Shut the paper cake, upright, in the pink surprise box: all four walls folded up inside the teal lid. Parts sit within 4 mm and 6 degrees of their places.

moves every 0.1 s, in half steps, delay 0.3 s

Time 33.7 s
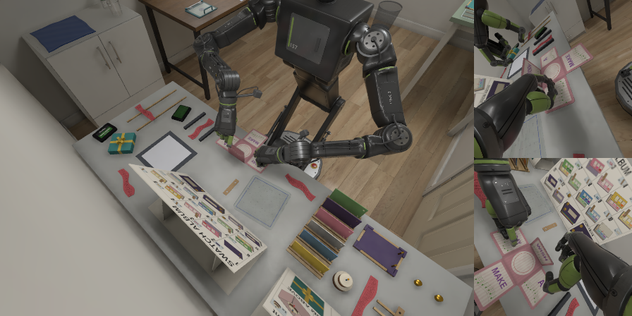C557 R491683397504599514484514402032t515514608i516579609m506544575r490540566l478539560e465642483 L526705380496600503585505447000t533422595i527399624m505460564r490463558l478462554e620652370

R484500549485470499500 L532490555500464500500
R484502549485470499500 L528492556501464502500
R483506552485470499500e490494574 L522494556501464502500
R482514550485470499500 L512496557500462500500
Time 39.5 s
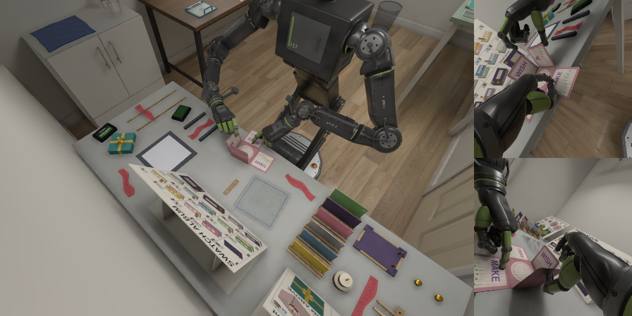C557 R493689402528574439531433433033t515514609i516579609m506544575r490540566l478539560e472669520 L531709409492600499597508523000t533422595i529390621m505460564r490463558l478462554e627669383

R499500503
hold
hold
hold
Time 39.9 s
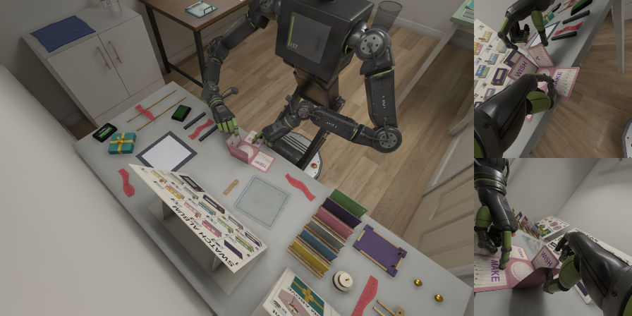C557 R493689402528574439531433433032t516515609i516579609m506544575r490540566l478539560e472669520 L530709409491600499597509523000t533422595i529390621m505460564r490463558l478462554e627669383

R510496484495484497500t500495508i499508513
R519492469490472495500t500486515i499522516 Li500505502
R528490468492480496500t498471511i500521511
R529492478497492499500t493477504
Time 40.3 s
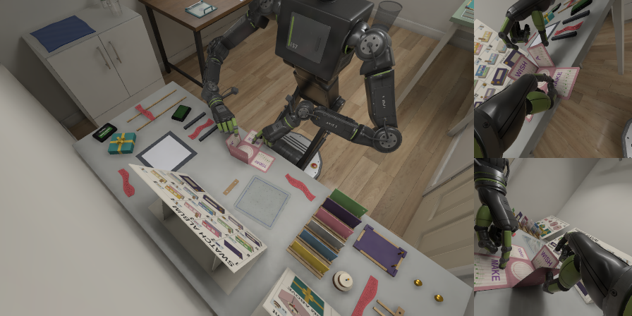C557 R493690402529574439532433433032t516514609i515580610m506544575r490540566l478539560e472669520 L530709409491600499597509523000t533422595i529390621m505460564r490463558l478462554e627669383

R527498487t502486499i501505499 L503512503499500492500
R524500488
R522506489t506500500
R521510487t503502501 L503512503i501505501
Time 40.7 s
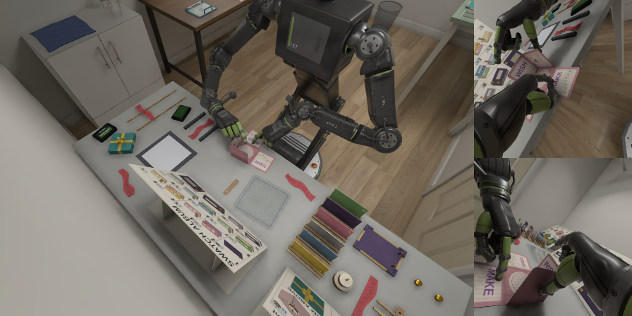C557 R499688395538571441539429441072t511487622i515603624m506544575r490540566l478539560e476673511 L530709409491600499597509523000t533422595i529390622m505460564r490463558l478462554e627669383

R518514490t502503501
R514514491t501504501
R510514493t501504501e504504492 Li500505502
R509512495t501504501
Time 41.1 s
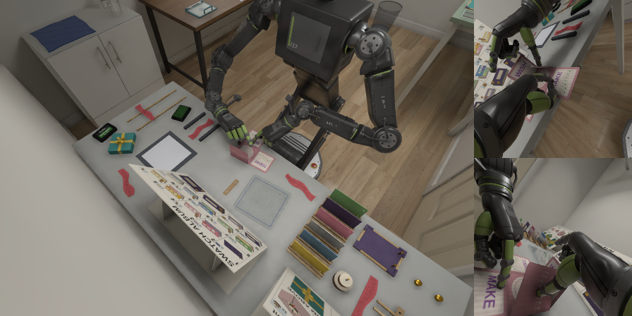C557 R503690393538571441539429441074t517485622i515605624m506544575r490540566l478539560e477674508 L530709409492600499597509523000t533422595i529390621m505460564r490463558l478462554e627670383

R507512496
R505512496t502502500 Li500506502
R501510497t501502500
R499508498t501501499
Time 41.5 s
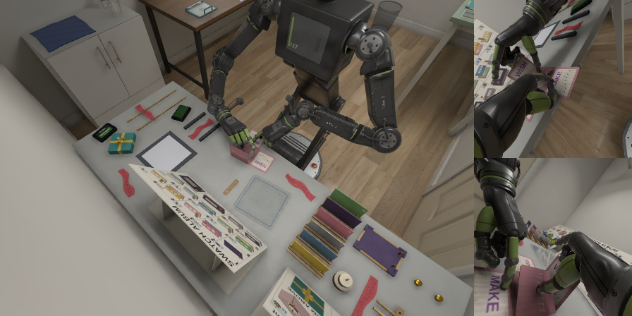C557 R506693391538571441539429441070t518490623i515605624m506544575r490540566l478539560e478675507 L531710409492600499597508523000t533422595i529389621m505460564r490463558l478462554e627670383

Rt501500500
Rt501501500
Li501506503
Rt500501500
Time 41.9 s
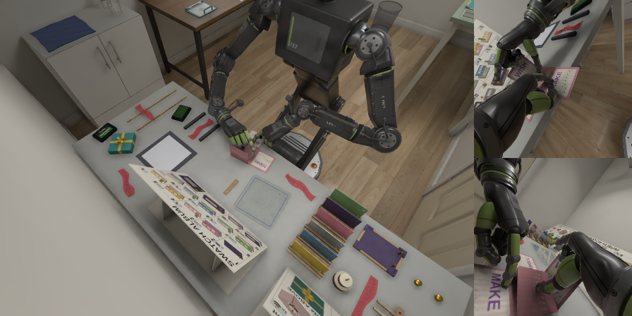C557 R506695390538571441539430440068t520492623i515605624m506544575r490540566l478539560e479676506 L530709409492600498597508523000t533422595i528390621m505460564r490463558l478462554e627670383

Rt498501500
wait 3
Rt498501500 Li501506501
hold
Rt497501500 Li501505501
R502502499 Li501506502
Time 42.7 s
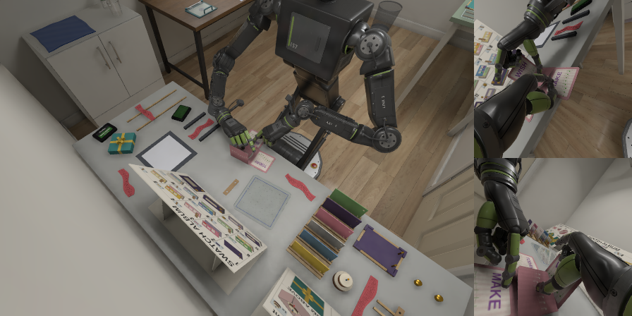C557 R506695390538571441539430440067t519492623i515605624m506544575r490540566l478539560e479676506 L531709409492600498597509523000t533422595i529390622m505460564r490463558l478462554e627670383

R499488498
R497470499
R489456504t498498501
R481454512t499496501 Li500507503
R473456521
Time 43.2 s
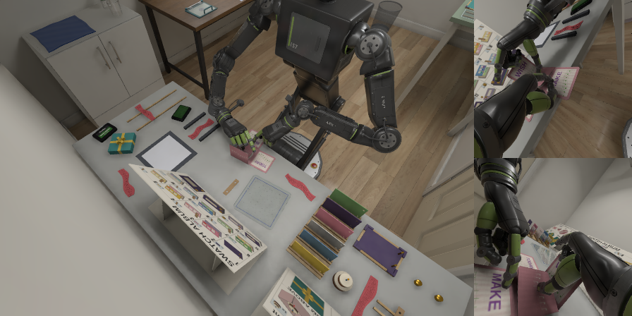C557 R506694390538571441539430440066t517493623i515605624m506544575r490540566l478539560e479675505 L531710409492600498597508523000t533422595i529389621m505460564r490463558l478462554e627670383

R464460526t500497499
R457468528e479478526 L503508503
R457478528 L503504503
R473488519
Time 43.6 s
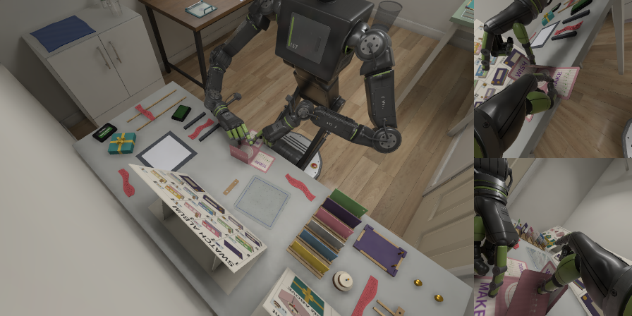C557 R502685392538571441539429440070t515489623i515605624m506544575r490540566l478539560e475672508 L530709409492600499597508523000t533422595i529390621m505460564r490463558l478462554e627670383

Li499506502
L506506505
hold
hold
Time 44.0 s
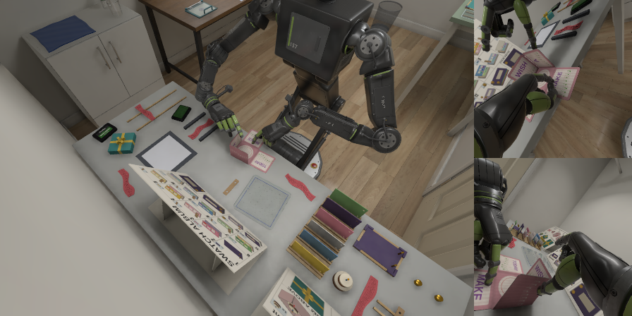C557 R494680397538571440538429441072t515488623i515605624m506544575r490540566l478539560e472668512 L530709409493600499597508523000t533422595i529391622m505460564r490463558l478462554e626669382

L503506503
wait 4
Li500505501
hold
hold
hold
Li500506502
R501498504500502500500t500509502i500493502
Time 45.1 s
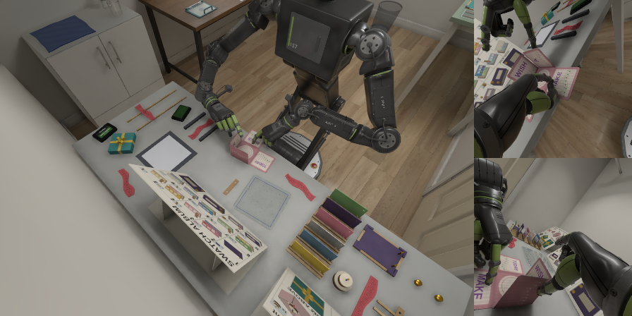C557 R494680397538571441538429441072t515488622i515605624m506544575r490540566l478539560e472668512 L530709409493600499597507523000t533422595i529390621m505460564r490463558l478462554e626670382

R500494513504508501500t500517500i500482497 L503496503
R498492526511516501500t500517497 L505486503i500507503
R496490539515524501500t500514491i500487489 L503478503
R497488545517530501500t500511485i500495492 L503472501499502498500i500501501
R502490539515528501500t500505491i500496493 L506478492500508500500i500495498
R506494532513522500500t499504496i500497498e478456530 L510486480500516500500i500494498
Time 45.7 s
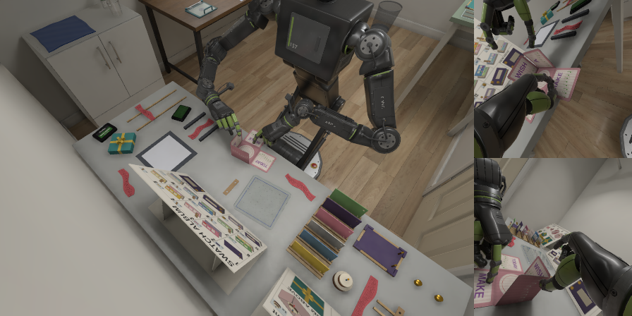C557 R493680400535573441535432436048t515503623i515588622m506544575r490540566l478539560e469666516 L531708409494600499597506523000t533422595i529394623m505460564r490463558l478462554e626669382

R512498525512520498500t500508500i501490497m500500498r500501498l501500498 L514490472500520500500
R518502524515524500500t500503499i500497500m500500499r500501500l501500500 L521490466500528500500
R522506522515528501500t501508498i501493499m500500497r500500498l500500498e540564515 L523488459500534500500
R527514519517532501500t501511497i502490498m500500497r500500497l500500497e553578502 L519490454500536500500
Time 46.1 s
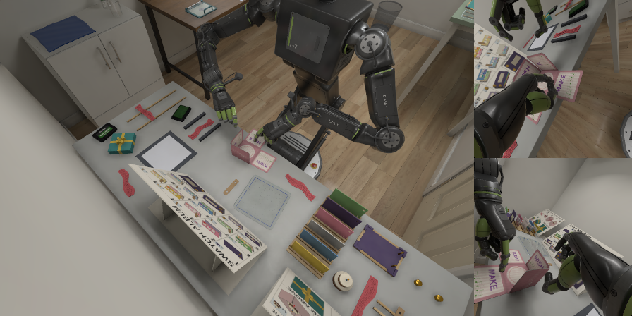C557 R493678408522580444522440423035t515513611i515581613m506544575r490540566l478539560e462654527 L532704408495600499598505517000t533422595i529392622m505460564r490463558l478462554e627665379

R531520518517532501500t501512497i502488497m500500497l501500497 L512492452500536500500
R537524511518532503500t501507497i501493496m500500497r500500497l501501497 L500494448500536500500
R543528509518532503500t499487500i498512498m500500504r500500502l500500503 L491498446500538500500
R545530509517532501500t499485501r500499503l499500503 L481502447500538500500
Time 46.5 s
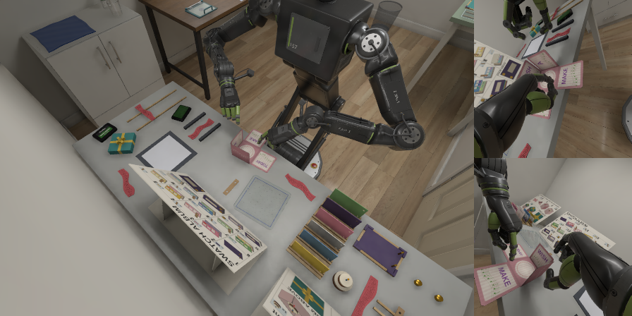C557 R497681413512586450506449414020t516523609i517571612m506544571r490540564l479539557e470664530 L536702399495600500600505494000t533422595i529390622m505460564r490463558l478462554e634654374

R545532509517532501500m500500504 L475504449500538500500
R547532508520532502500r500500502l500500502 L474504452499534498500
R549532508520530502500l501500501 L478502457500530500500
R549538508517530501500 L486500475500520500500
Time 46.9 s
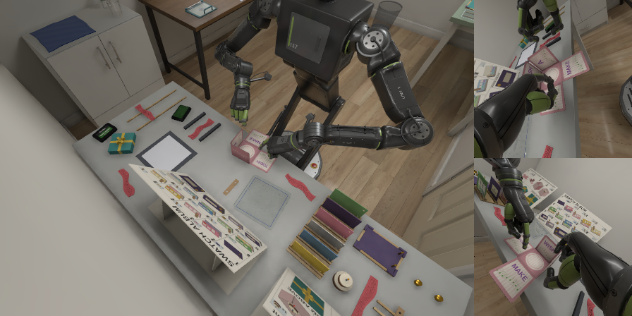C557 R505687415501592460485460409026t516519608i516575609m506544573r490540564l479539558e482678524 L534702387495600502594505467000t533422595i529390622m505460564r490463558l478462554e632647370

R545542509517530501500
R533544506513520502500
R518544505507510502500
R506530505
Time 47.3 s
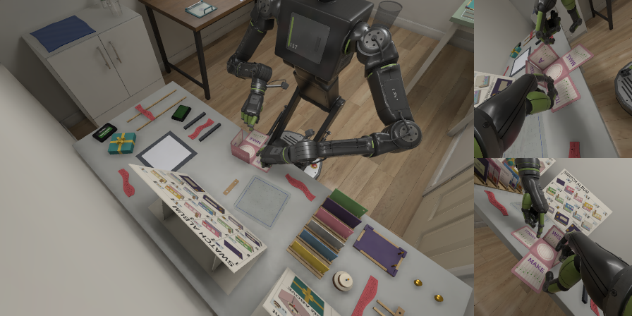C557 R515695417493596473464472411032t516515608i516579608m506544574r490540566l479539559e497689514 L529704378496600503585506448000t533422595i529390622m505460564r490463558l478462554e624648369

hold
hold
hold
hold
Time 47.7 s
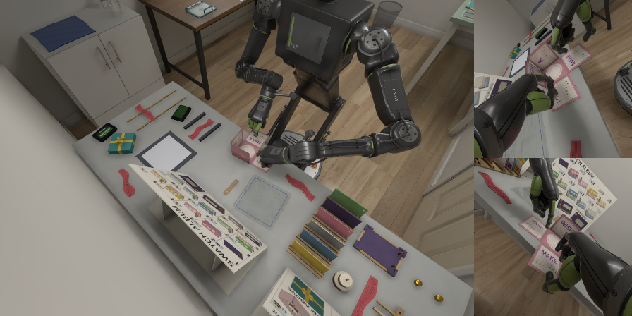C557 R520703418490597480455477413032t516515608i516579608m506544574r490540566l479539559e505692513 L530703378496600503585505448000t533422595i529390622m505460564r490463558l478462554e624648369

hold
hold
L499498504
hold
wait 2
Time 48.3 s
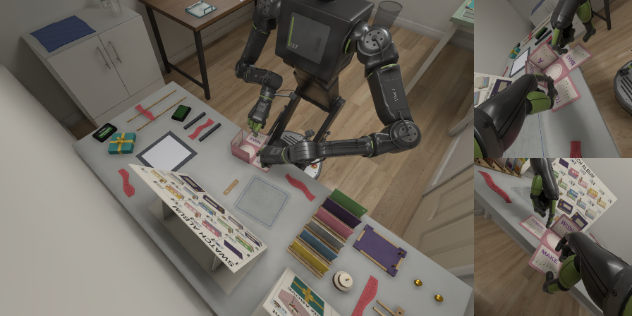C557 R520704418490597480456477413032t516515608i516579608m506544574r490540566l479539559e505692513 L530704378496600503585505448000t533422595i529390622m505460564r490463558l478462554e624648369

R510508505496502501500 L508514506
R519518507493504504500 L513532508
R514526504489502506500e508504525 L511532507
R504530501485500507500e499500530 L505522503
R495528497487500506500e497500524 L499514503
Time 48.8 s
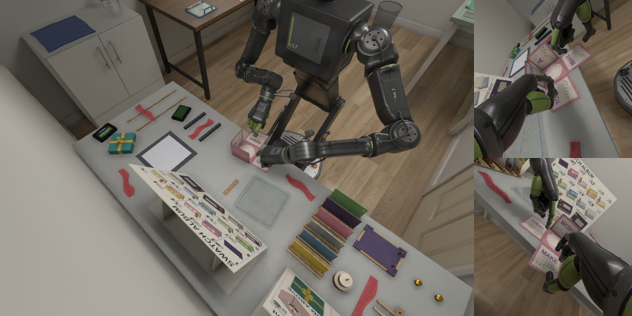C557 R520704418489597479455476414032t516515608i516579608m506544574r490540566l479539559e506692514 L530705379496600503585505448000t533422595i529390622m505460564r490463558l478462554e624649369

R491522492489500506500e498500513 L499512503i500501500
R485510486e496498499 L501512502497502499500
R482498483e493496490
R488484487e493498485 Li499503501
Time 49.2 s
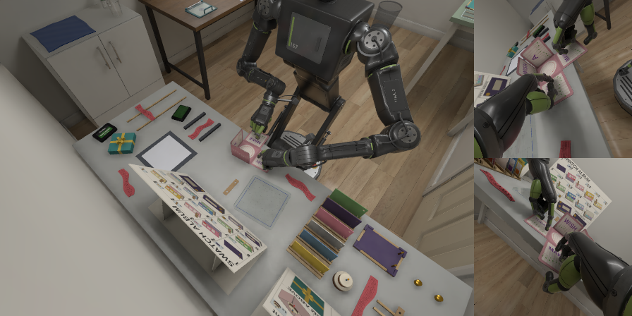C557 R522710418484594471456467417032t516515608i516579608m506544574r490540566l479539559e507693519 L531709379495600504585507448000t533422595i529389621m505460564r490463558l478462554e625651370

R494474495e496500489
R497464499494500502500e498500492
R494456495489500506500e496498493 L501508504
R491452492484500509500e494498495 Li499504502
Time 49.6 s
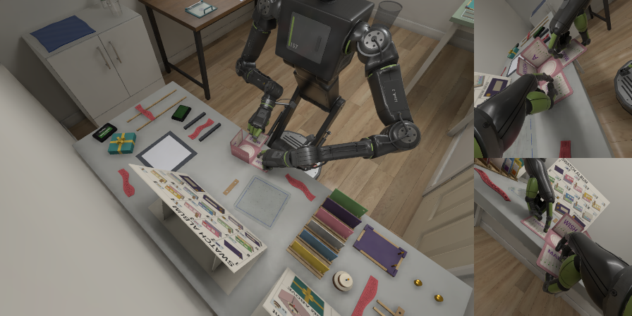C557 R519711414483593469456464417032t516515608i516579608m506544574r490540566l479539559e506692518 L531710379493600504585508447000t533422595i529388620m505460564r490463558l478462554e626651370

R490452488480500510500e495498497
R486456483478500511500e496498499
R485460480476500512500e496498499 Li499505502
R483466478476500512500e494498500 Li499506503
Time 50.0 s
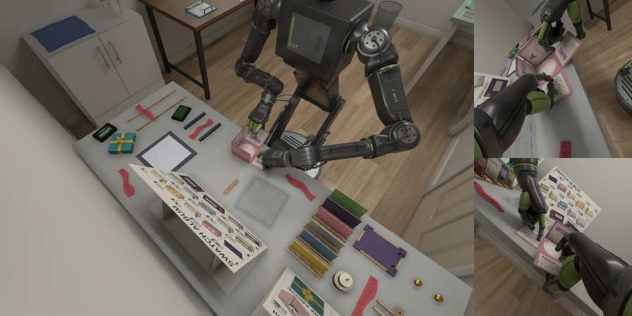C557 R518702413480590462458457420032t516514608i516579608m506544574r490540566l479539559e505692517 L531710379493600504585508447000t533422595i529388620m505460564r490463558l478462554e626651370

R485472478478500511500e495498497
R485478478483500507500e495498491 Li499506503
R487484479489500506500 Li499505502
R491490486 Li500504501
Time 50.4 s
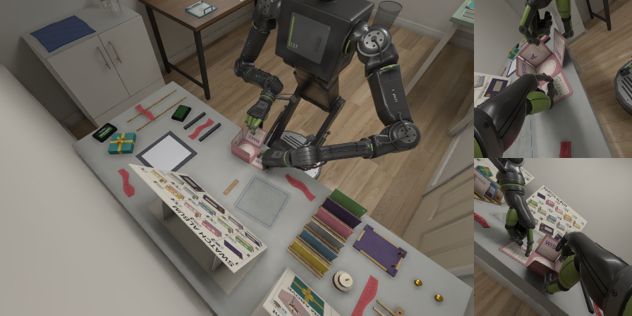C557 R515693408472581448462441429032t516514608i516579608m506544574r490540566l479539559e504692516 L531710379493600504584508447000t533422595i529388621m505460564r490463558l478462554e626651370

R497496497498500501500t500501500
Li500505502
Li499507502
R498496501498500501500t499497505i499505508
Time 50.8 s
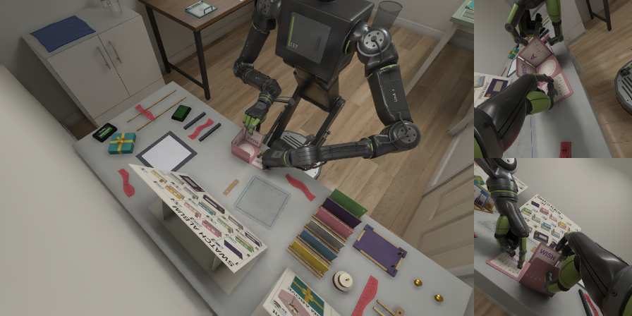C557 R512690403469575441465434434032t516514608i516579608m506544574r490540566l479539559e503691514 L531710379493600504584508447000t533422595i529389621m505460564r490463558l478462554e626651370

R492494496494502502500t499490514i499515517
R485492492491502505500t499479515i500525513 Li499508503
R483492485493500504500t498477507
R481494479t501484500
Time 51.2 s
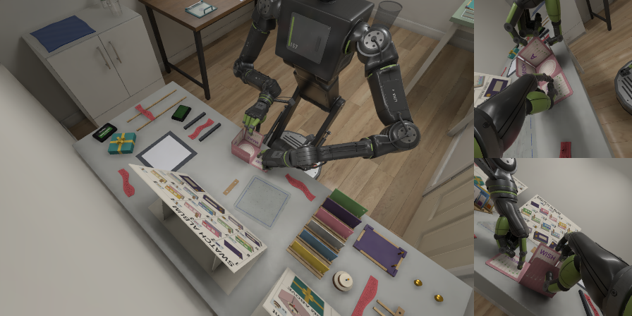C557 R512690403469574441465433434033t515514609i515580611m506544574r490540566l479539559e503691514 L531710379493600504585508447000t533422595i529389621m505460564r490463558l478462554e626651370

R484498476t503493499
R485502478t503497499 Li499508503
R485506480t502500500
R486510481t501502500 Li499509503
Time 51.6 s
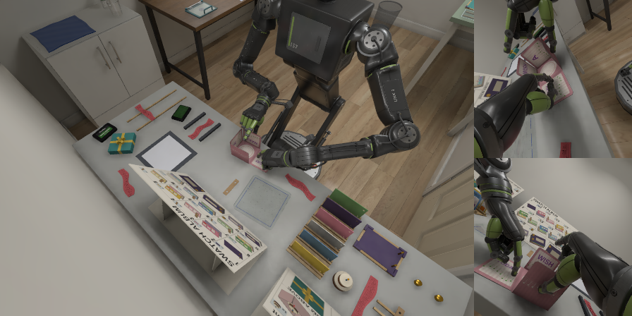C557 R508688399466571438467429437071t514489623i515605624m506544574r490540566l479539559e502691513 L531710379493600504585508447000t533422595i529389621m505460564r490463558l478462554e626651370

R486512483t503503501e494496487
R489512487t503504501e495496491
R493514490t501504501e498498494
R496512493t501504501
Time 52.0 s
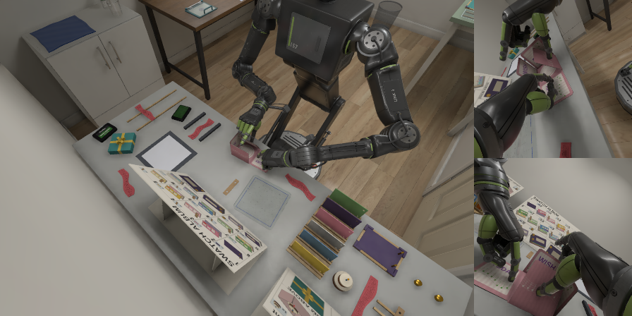C557 R505690394466571438467430437073t517486622i515605624m506544574r490540566l479539559e501690509 L531710379493600504585508447000t533422595i529389621m505460564r490463558l478462554e626651370

R496512495t500503501 Li499509503
R496510495t500503500
R497510497
R498508501t500500499
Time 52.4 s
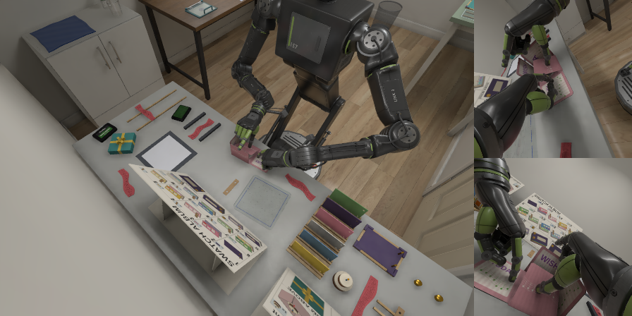C557 R504693392466571438467430437070t519490623i515605624m506544574r490540566l479539559e501690508 L531710379493600504585508447000t533422595i529390621m505460564r490463558l478462554e626651370

Rt502499500
Rt501498500
R498504501t500498500
hold
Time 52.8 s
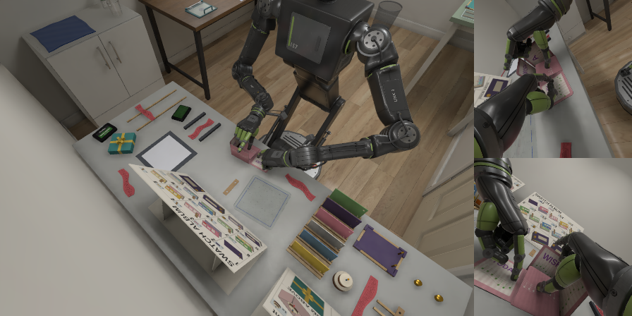C557 R503695391467571438467429437067t519493623i515605624m506544574r490540566l479539559e501690508 L531709379493600504585508447000t533422595i529390621m505460564r490463558l478462554e626651370

Rt499498499 Li500510503
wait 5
Rt499498500
hold
Rt498498500
hold
hold
Rt498498499
hold
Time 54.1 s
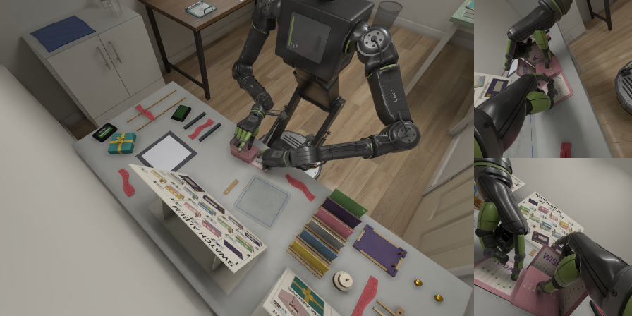C557 R503695391467571438466430437066t518494623i515605624m506544574r490540566l479539559e501690508 L531709379493600504585508447000t533422595i529390621m505460564r490463558l478462554e625651370

hold
Rt497498500
hold
hold
hold
Rt497498499
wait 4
Rt496499500
hold
hold
hold
Rt496498499
hold
R496502501t497511502i500496501
R496498501t498510501
R497492505i500495501
R504482511t500503499i500493501 Li500509503
R510476518t500503496i500493501
